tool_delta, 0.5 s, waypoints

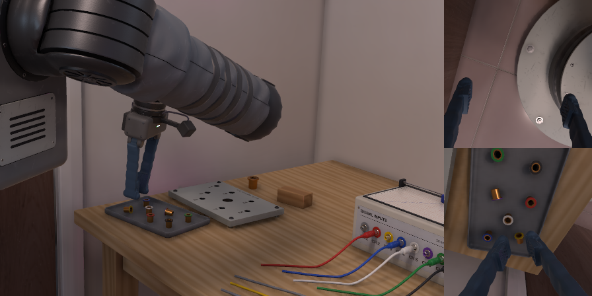R -155 466 1410, -14 99 5, -35 0 -94, 23. L -576 1021 1046, 5 99 11, 74 4 -67, 124. Camera 1304, 1 26 97, 100 -4 0

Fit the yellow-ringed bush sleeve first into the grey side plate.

R501501539500500501500 L500500500
